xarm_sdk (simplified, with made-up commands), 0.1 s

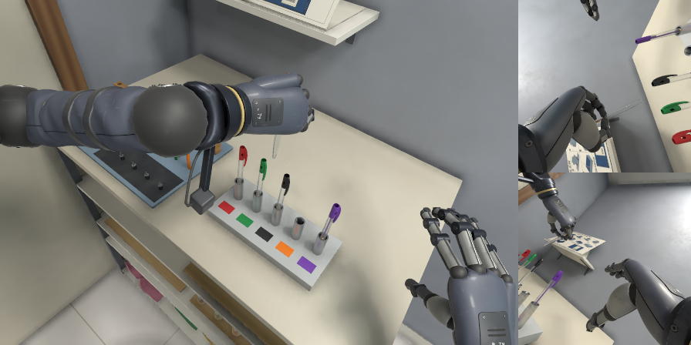R 542 -254 181, 68 60 -42, 32 28 91, 96, tips 15 -12 123, 21 106 124, 4 106 125, -13 107 122, -28 104 102. L 572 19 273, 80 43 -42, -52 85 -12, 0, tips 18 -37 106, 19 -53 107, 7 -45 64, -10 -42 57, -22 -41 52. Base. Camera 214 -182 553, 58 38 -72, 61 -79 8
right.set_servo_cartesian([541.7, -253.6, 180.9, 115.0, 0.0, 131.4])
right.set_gripper_position(850)
right.move_thumb(15.0, -12.1, 123.1)
right.move_index(21.1, 105.7, 124.2)
right.move_middle(4.0, 106.4, 125.3)
right.move_ring(-12.5, 106.7, 121.6)
right.move_little(-28.2, 104.4, 102.2)
left.set_servo_cartesian([571.7, 19.5, 273.0, -164.4, 64.1, -134.5])
left.set_gripper_position(0)
left.move_thumb(17.5, -36.9, 106.2)
left.move_index(19.4, -52.5, 107.1)
left.move_middle(6.6, -44.8, 64.5)
left.move_ring(-9.7, -41.8, 57.3)
left.move_little(-21.8, -41.3, 52.0)
base.move(0.0, 0.0, 0.0)

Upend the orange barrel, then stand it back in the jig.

right.set_servo_cartesian([541.7, -253.4, 180.9, 115.0, 0.0, 131.4])
right.move_thumb(14.9, -12.0, 123.1)
right.move_index(21.1, 105.6, 124.3)
right.move_middle(3.9, 106.3, 125.3)
right.move_ring(-12.6, 106.7, 121.6)
right.move_little(-28.2, 104.3, 102.2)
left.set_servo_cartesian([567.2, -6.2, 272.4, -162.1, 70.1, -139.8])
left.set_gripper_position(3)
left.move_thumb(18.1, -40.8, 103.9)
left.move_index(19.8, -49.8, 106.0)
left.move_middle(6.5, -44.9, 64.5)
left.move_ring(-9.8, -41.9, 57.1)
left.move_little(-21.4, -41.2, 52.7)
base.move(-0.2, 0.0, 0.0)
